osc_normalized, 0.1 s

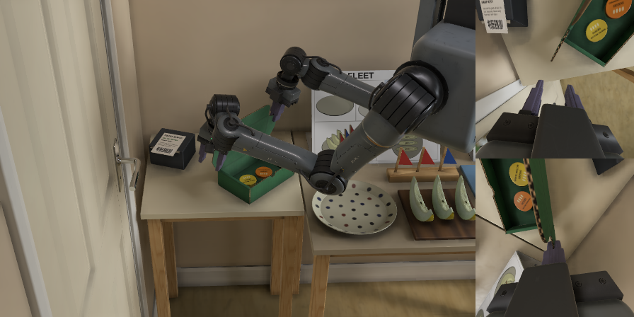R 573 -71 161, 22 9 -97, 97 -7 22, 2. L 579 246 166, 26 -1 -97, -95 -20 -25, 45. Base. Camera -412 1426 1289, 49 -65 -59, -80 -60 0

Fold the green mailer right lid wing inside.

[0.049, 0.017, 0.002, 0.010, 0.001, 0.090, 1.00, 0.002, -0.005, 0.010, 0.018, 0.013, -0.017, 0.05, 0.000, 0.000, 0.000]
